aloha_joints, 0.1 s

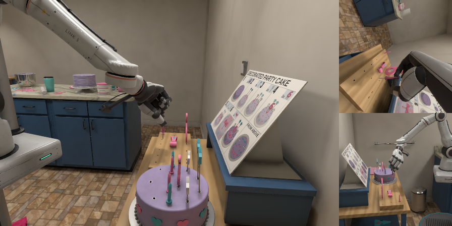R joints -17 15 115 -90 -57 31, 571 335 1052, 52 33 -79, -44 90 9, 0, tips 24 53 155, 26 79 157, 9 62 100, -14 57 89, -30 56 80. Torso joints 571. Camera 827 -351 1306, -32 91 -28, 94 33 2
[-0.294, 0.261, 2.006, -1.570, -0.989, 0.546, 0.00, 0.024, 0.053, 0.155, 0.026, 0.079, 0.157, 0.009, 0.062, 0.100, -0.014, 0.057, 0.089, -0.030, 0.056, 0.080, 0.571]

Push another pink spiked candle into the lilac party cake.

[-0.212, 0.227, 2.025, -1.592, -0.980, 0.569, 0.00, 0.024, 0.055, 0.154, 0.026, 0.078, 0.156, 0.009, 0.061, 0.100, -0.015, 0.057, 0.089, -0.030, 0.056, 0.081, 0.571]
